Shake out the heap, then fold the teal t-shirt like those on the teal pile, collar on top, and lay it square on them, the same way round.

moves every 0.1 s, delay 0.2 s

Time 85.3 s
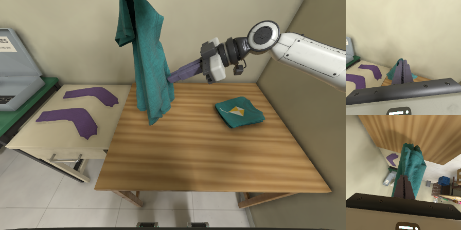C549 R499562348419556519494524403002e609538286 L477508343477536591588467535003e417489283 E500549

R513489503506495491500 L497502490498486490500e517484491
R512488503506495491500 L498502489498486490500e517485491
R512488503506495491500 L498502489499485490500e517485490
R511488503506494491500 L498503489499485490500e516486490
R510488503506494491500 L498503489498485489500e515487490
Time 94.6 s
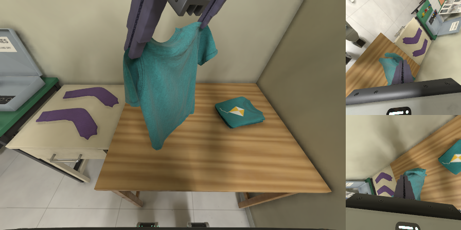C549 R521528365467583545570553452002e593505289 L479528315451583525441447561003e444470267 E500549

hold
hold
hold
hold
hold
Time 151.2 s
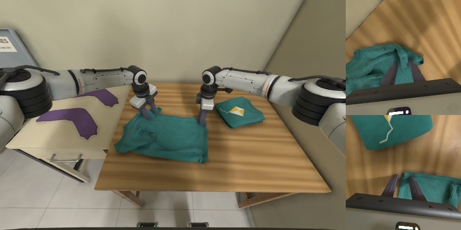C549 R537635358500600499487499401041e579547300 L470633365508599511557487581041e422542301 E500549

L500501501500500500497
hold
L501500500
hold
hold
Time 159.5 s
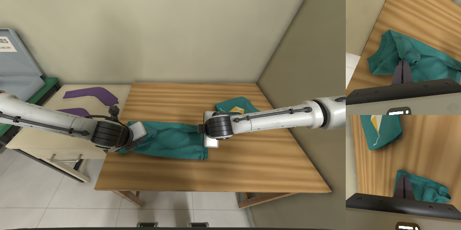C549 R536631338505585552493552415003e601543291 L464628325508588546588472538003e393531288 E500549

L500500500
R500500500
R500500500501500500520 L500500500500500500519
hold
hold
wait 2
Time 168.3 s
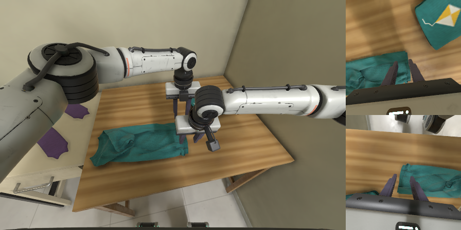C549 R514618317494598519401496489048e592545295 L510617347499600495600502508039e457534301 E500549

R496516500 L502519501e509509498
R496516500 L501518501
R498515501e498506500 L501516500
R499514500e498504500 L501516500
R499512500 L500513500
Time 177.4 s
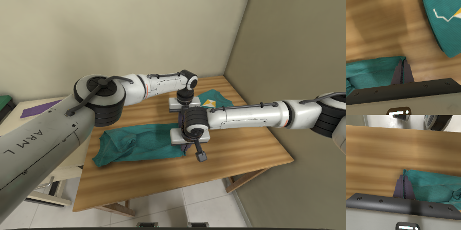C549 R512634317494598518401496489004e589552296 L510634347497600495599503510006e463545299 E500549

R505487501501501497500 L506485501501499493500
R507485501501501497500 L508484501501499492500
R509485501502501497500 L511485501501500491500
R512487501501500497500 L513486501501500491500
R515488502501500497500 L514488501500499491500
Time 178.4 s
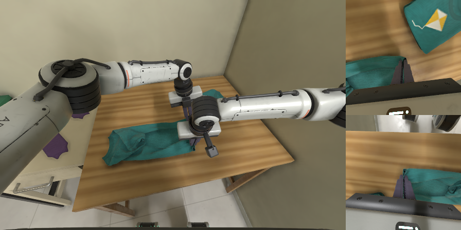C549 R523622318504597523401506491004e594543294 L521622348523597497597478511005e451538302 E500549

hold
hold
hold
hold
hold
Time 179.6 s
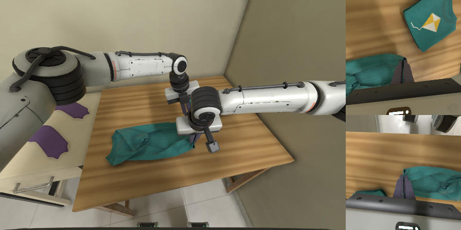C549 R518614317502598522401505490004e591540296 L516614347525597498596475512005e442532303 E500549

R478482496498498502500 L476482496
R476484497499498502500 L475483496e476485497
R474485496499499502500 L474485496499499500500e475485495
R473486496499500502500 L472487496499499499500
R471487496500499503500e478492506 L469487495499500498500
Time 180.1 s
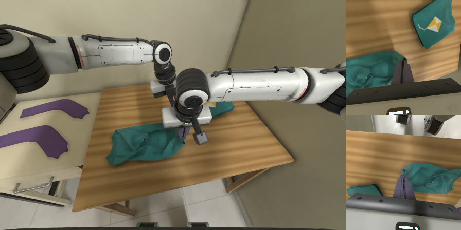C549 R505605315498598519401501487004e582537300 L503604345525597499596475513005e428524301 E500549

R469488495 L468487495500500498500
R467488495500500502500 L467488495500500498500
R466490495499500502500 L466491494500500498500
R467493495500499503500 L466493495500500497500e467498485
R467496494500499503500 L466496495500500497500e469499484
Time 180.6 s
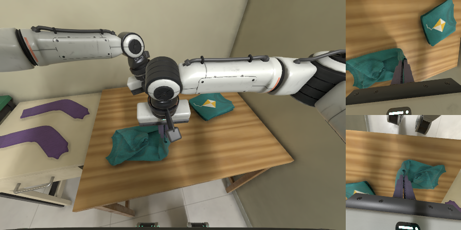C549 R488598312495598518401497487004e567534302 L486599343529596499595471514005e409522295 E500549

R466500495500499503500 L465500495500500498500e470502483
R465503495500499504500 L464504494500500498500e471506483
R465507495500499505500 L465507494500500497500e472507482
R466509495500499505500 L466510494500500497500
R468511495499500504500 L467512495500500498500
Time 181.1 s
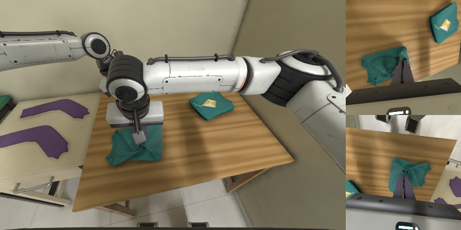C549 R470599310488598518402491485004e552536302 L467599340534594500593466514005e392523286 E500549

R470513495499500504500 L468513496500500498500
R471514495500499505500 L470514495499500498500
R473515496500499505500e484508496 L472515495500500498500
R475517496500499504500 L475517496500500498500
R477520497500499504500 L476520497500500498500
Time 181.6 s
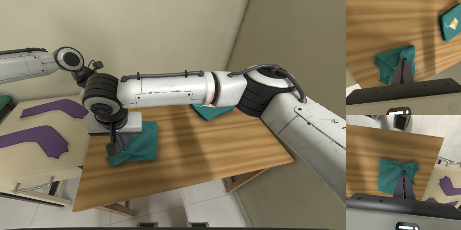C549 R453606307481597516403483485004e541541300 L449606337539592500591462514005e381529276 E500549

R479522497500499505500 L479522497500500498500e491508489
R482522497499499505500 L482522497501500498500e492507490
R486522497 L485522498e495508494
R488521498500499502500 L488522498
R491522499500500502500 L490522499
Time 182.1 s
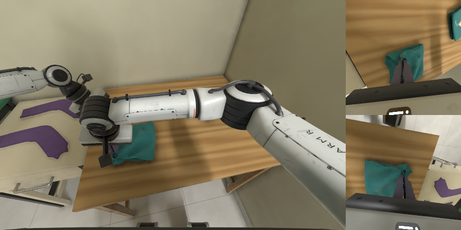C549 R442618305474596515404477483004e535548297 L439618335542591501590458513005e377534271 E500549

R493520499500500502500 L492520499
R496512499 L496512499
L499504500
hold
hold
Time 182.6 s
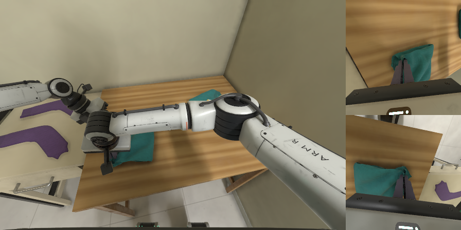C549 R439626305472595515405475483004e533553296 L435626335542591501590459513005e376538271 E500549

L500500500500500499500
hold
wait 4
L501500500
R501500501 L502500501 B500500502
L502500501 B500500504
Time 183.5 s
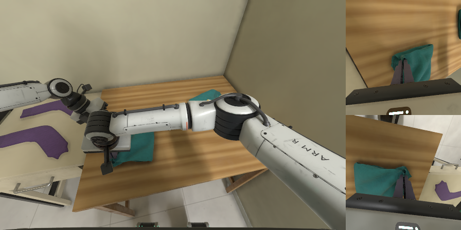C549 R439625305473595515405475483004e533553296 L435626335542591501590458513005e376538271 E500549

R501500501500501500500 L502500501 B500500507
R503500502 L504500502500501500500 B500500509
R504500503500501500500 L506500503500502500500 B500500512
R506500504500502501500 L508500504500502500500 B500500514
R507500504500502501500 L509500505500502500500 B500500516
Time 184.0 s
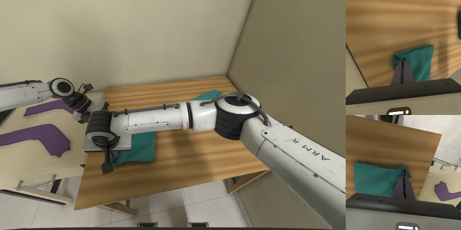C549 R441625306473595515404475484004e534553296 L437626336542591500590458512005e378538272 E500549

R508500505500503500500 L511500505500502500500 B500500518
R510500506500503500500 L513500506500503500500 B500500520
R511500506500503500500 L515500507500504500500e511498512 B500500521
R513500507500504500500 L517500508500504500500 B500500522
R513500507500504500500e511496504 L518500508500504500500 B500500522
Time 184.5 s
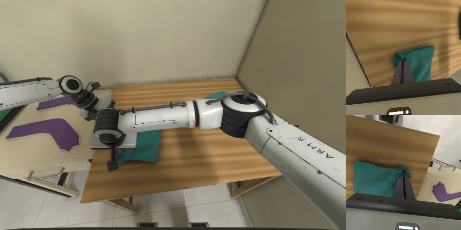C549 R445626308473595517404475489004e538553298 L443626338542591498590458508005e382539277 E500549

R514500508500504500500 L518500507500504500500 B500500523
R515500508500504500500 L519500507500504500500 B500500523
R515500507499504500500 L520500507500504500500 B500500523
R515500507500504500500 L520500507500504500500 B500500522
R515501506500504500500 L520500507500504500500 B500500521
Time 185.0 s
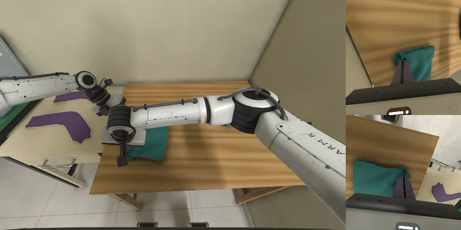C549 R453625312475595519403475496004e545552300 L453626342542591494591458501005e390540284 E500549

R515501506500505500500 L520500506500504500500e517499512 B500500520
R515500505500504500500 L519500506501504500500 B500500519
R514500505500504500500 L518499505501504500500 B500500517
R513500505500504500500 L517500504500504500500 B500500515
R512500505500503500500 L516500504500503500500 B500500513
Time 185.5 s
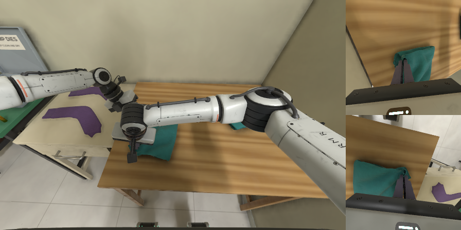C549 R462626316476595521403475505004e552552301 L465626346541591491591458493005e399541292 E500549

R511500504500502500500 L514500503500503500500 B500500511
R509500503500503500500 L512500503500503500500 B500500508
R508500502 L510500503 B500500505
R507500502500502500500 L509500502500501499500
R505500502 L506500501
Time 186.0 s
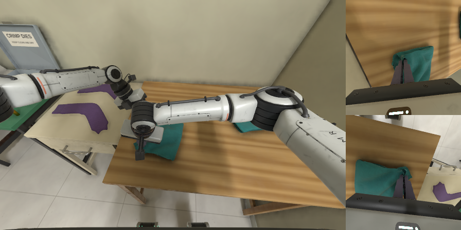C549 R467625318478595522404475510004e557552301 L472626348541591489590458488005e406542295 E500549

R503500501 L504500500500501500500
L502500500
R501500500
Re500496501
hold
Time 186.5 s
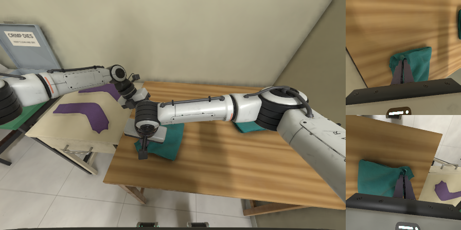C549 R469625318478595523404475511004e558552301 L474626348541591488590458487005e407543296 E500549

L500500500
hold
hold
R501501499 L499502501501500503500
R502503499501500499500 L498504502501500507500
R502505499501500498500 L497504502501500510500
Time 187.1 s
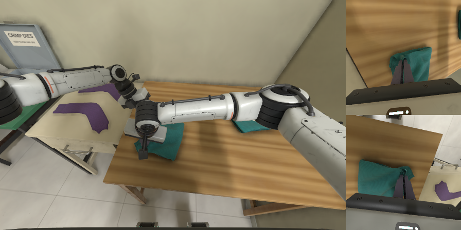C549 R469625318478595523404475511004e559551301 L474626348539591489591459487005e408542296 E500549

R502505498501500498500 L497504503502500511500
R502504498501500498500 L496505503502501511500
R502504498501500498500 L496505503502501511500
R502504498501500498500 L497504503502500510500
R502504498500500498500 L497503502502500508500
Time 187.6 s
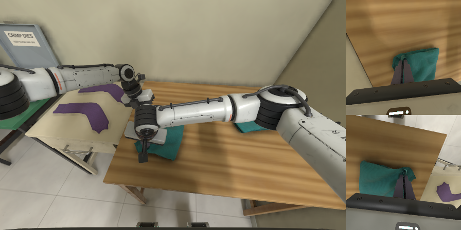C549 R470628318481595524403478511004e557552301 L472628349523597491596476485005e415539299 E500549

L498502502501500505500
hold
hold
hold
hold
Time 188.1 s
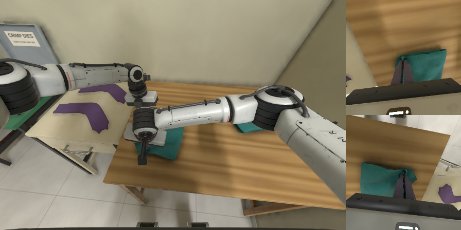C549 R471629317483595525403480511004e556552301 L471629350513599493598486485005e418538300 E500549

R500501500500500500516 L500500500500500500515
hold
hold
hold
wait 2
R500500500500500500510 L500500500500500500510
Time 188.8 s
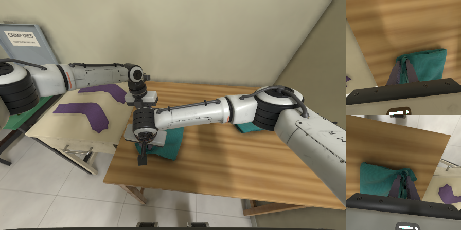C549 R471629317483595525403480511020e556552301 L471629350513599493598486485020e418538300 E500549

hold
hold
hold
R499499501 L499500500
R496498501 L496499501
R492498502 L492498502
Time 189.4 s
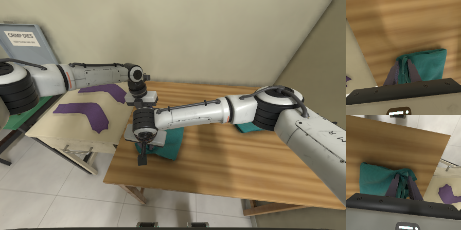C549 R471629317483595525403480511030e556552301 L471629350513599493598486485030e418538300 E500549

R490498502 L491497502
R492498501 L492498501e496496499
R496499501
hold
L500500500
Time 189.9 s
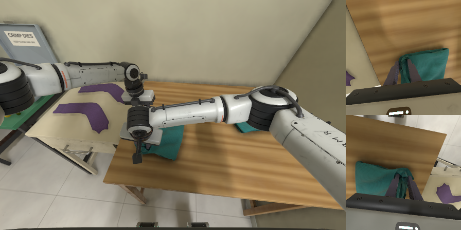C549 R467628318484596525403480511030e553552301 L467628351513599493598486485030e416537299 E500549

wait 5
R500498500500500500503 L500499500500500500503
R499492500 L499493501
R497486500500500500504 L497486501500500500504
R496484500 L497483500
R497484500500499500500 L497483500500499501503
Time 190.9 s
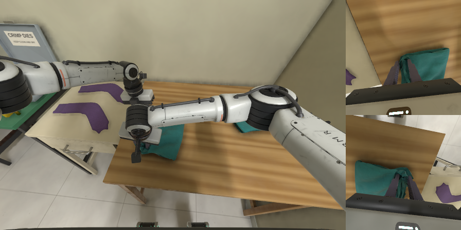C549 R467625318483595525403480511030e552550301 L467626351513599493598486485030e415535299 E500549

R499485497499496500500 L498486498500496505500
R500487495499494500503e504490502 L499488495501494509500
R501490492499493500500 L500490492501494510500
R501492489498493500500 L501491489501494509500e509482501
R501494489498494500500 L502494488500494508500e510484501
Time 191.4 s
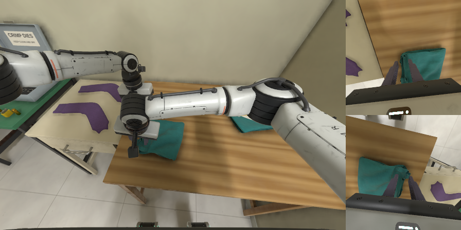C549 R466617316482596523402480505037e553546302 L466618350504600494599495491036e416529299 E500549

R502496490499495500500 L503496489500495507503e509490501
R502498494 L502498493500497504500e505497501
R501500498500499500500
hold
hold
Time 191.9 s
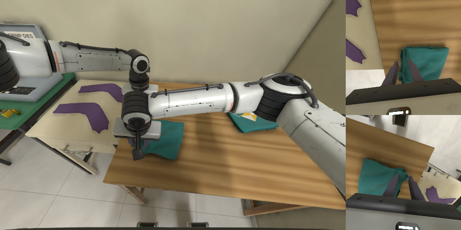C549 R466615312480596519402480496037e555545302 L467615345493600495600507500039e420524299 E500549

hold
hold
B500500496
B500500483
B500500465
L502500500500500501500 B500500449
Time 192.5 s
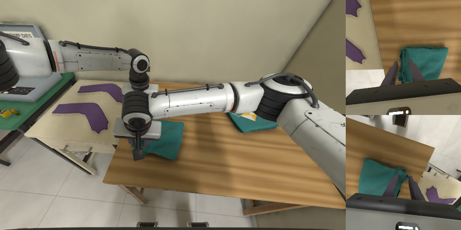C549 R467615312480596519402480496037e555545302 L467615345494600495600506500039e420524299 E500549

B500500440
R501500500 B500500437
B500500440
B500500449
B500500464
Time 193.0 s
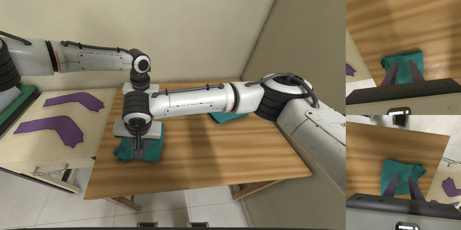C549 R467615312480596519402480496037e555545302 L467615345493600495600507500039e420524300 E500549

B500500482
R499500500 L498500500
R498500500
hold
hold
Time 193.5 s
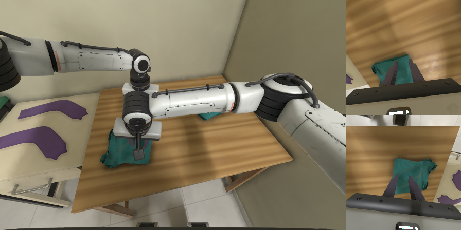C549 R466615312480596519402480496037e555545302 L467616345493600495600507500039e420524300 E500549

hold
R503502498 L502502498500500501500
R506504497500499500500 L504505497500499502500
R508507496499499499500 L506508495500499502500
R509509495499499499503 L507509495500499502500
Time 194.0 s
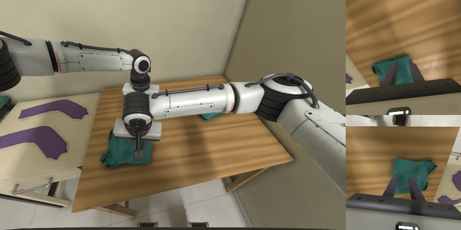C549 R468616311480596519402480496037e556546302 L468617344491599495600509501039e421524300 E500549

R510511494499498499500 L507511494500498503500
R510512494500498499500 L507513494500498504500
R508514495500498499500 L506514495500498504500
R506515496499498499500 L504514496500498504500
R504514497 L502515497
